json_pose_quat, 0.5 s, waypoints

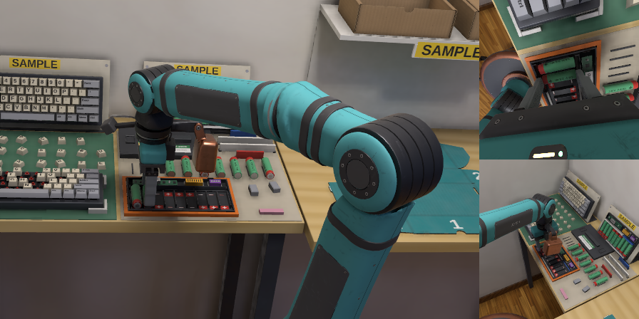R 482 78 29, 0 0 -100, 94 -34 0, 64. Camera -721 670 917, 72 -48 -51, -49 -86 12
{"arm": {"position": [0.482, 0.078, 0.029], "rotation": [0.001, 0.820, 0.573, 0.000], "gripper": 0.064}}

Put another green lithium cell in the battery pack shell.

{"arm": {"position": [0.482, 0.079, 0.028], "rotation": [0.000, 0.822, 0.569, -0.001], "gripper": 0.079}}
